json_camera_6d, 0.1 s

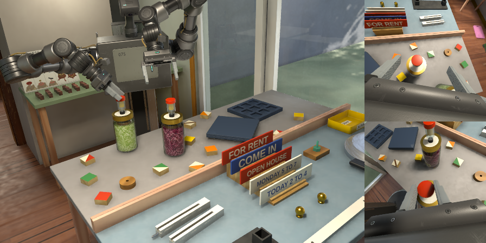R -263 -109 1444, 73 64 24, -6 41 -91, 39. L -82 -172 1381, 20 93 -30, -97 15 -19, 110. Base. Camera 737, -6 -91 -41
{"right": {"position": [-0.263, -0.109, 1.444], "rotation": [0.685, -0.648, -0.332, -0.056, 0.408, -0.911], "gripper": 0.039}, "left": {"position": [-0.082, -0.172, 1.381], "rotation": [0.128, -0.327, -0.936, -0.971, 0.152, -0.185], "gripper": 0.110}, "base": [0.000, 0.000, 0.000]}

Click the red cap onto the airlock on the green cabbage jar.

{"right": {"position": [-0.261, -0.095, 1.451], "rotation": [0.696, -0.636, -0.332, -0.054, 0.416, -0.908], "gripper": 0.027}, "left": {"position": [-0.081, -0.170, 1.380], "rotation": [0.129, -0.323, -0.937, -0.971, 0.153, -0.186], "gripper": 0.110}, "base": [0.000, 0.000, 0.000]}
